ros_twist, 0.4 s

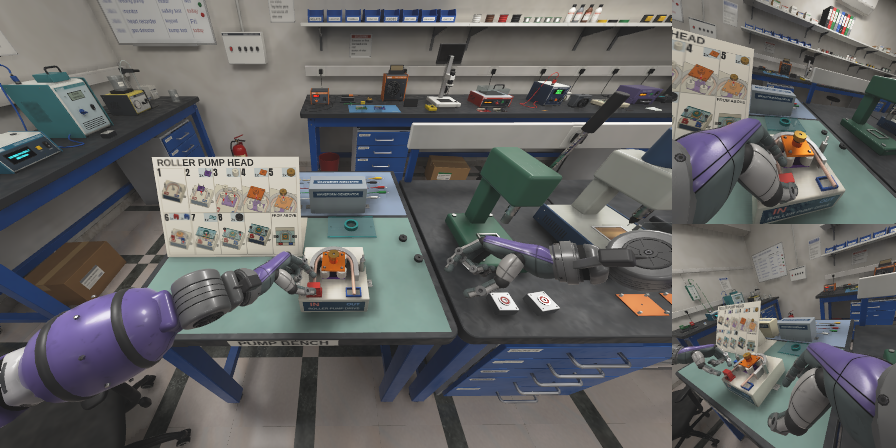R 386 -237 185, -19 68 -71, 96 27 0, 26, tips 15 18 124, 15 75 125, 6 44 74, -10 40 66. L 428 57 113, 3 -72 -69, -100 -3 -2, 14, tips 16 -26 124, 15 -68 125, 6 -43 72, -10 -40 66. Base. Head 0 41. Camera 135 0 545, 75 0 -66, 0 -100 0

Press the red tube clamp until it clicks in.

right_twist: {linear: {x: 0.000, y: 0.000, z: 0.000}, angular: {x: 0.00, y: 0.00, z: 0.00}}
right_gripper: {position: 0.026}
right_thumb: {thumb_x: 0.000, thumb_y: 0.000, thumb_z: 0.000}
right_index: {index_x: 0.000, index_y: 0.000, index_z: 0.000}
right_middle: {middle_x: 0.000, middle_y: 0.000, middle_z: 0.000}
right_ring: {ring_x: 0.000, ring_y: 0.000, ring_z: 0.000}
left_twist: {linear: {x: -0.035, y: -0.001, z: 0.004}, angular: {x: 0.38, y: 0.03, z: -0.03}}
left_gripper: {position: 0.015}
left_thumb: {thumb_x: -0.003, thumb_y: 0.003, thumb_z: 0.000}
left_index: {index_x: 0.000, index_y: 0.000, index_z: 0.000}
left_middle: {middle_x: 0.000, middle_y: -0.001, middle_z: 0.002}
left_ring: {ring_x: 0.000, ring_y: 0.000, ring_z: 0.000}
cmd_vel: {linear: {x: 0.000, y: 0.000}, angular: {z: 0.000}}
head: {pan: 0.00, tilt: 0.00}
